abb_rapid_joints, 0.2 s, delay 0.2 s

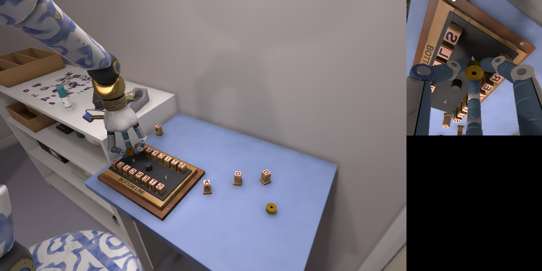R joints -44 28 -13 109 9 45 26, 423 240 77, 0 0 -100, 100 1 0, 21, tips 0 -19 146, 16 9 146, -16 9 146. Torso joints 513. Base. Camera 131 -263 510, 64 49 -60, 57 -82 -6
MoveAbsJ [-44.3,27.6,-13.3,109.0,8.5,44.6,25.8], vmax, fine, tool0;
g_MoveTo 20.8;
Set_thumb [0.0,-18.5,145.8];
Set_index [15.9,8.9,145.9];
Set_middle [-16.0,9.1,145.7];
Set_torso [512.7];
Set_base [0.0,0.0,0.0];

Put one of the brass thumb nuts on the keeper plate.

MoveAbsJ [-44.0,28.0,-13.2,109.3,8.7,43.9,25.5], vmax, fine, tool0;
g_MoveTo 5.5;
Set_thumb [0.0,-12.2,143.8];
Set_index [8.4,4.1,142.6];
Set_middle [-9.0,4.9,142.4];
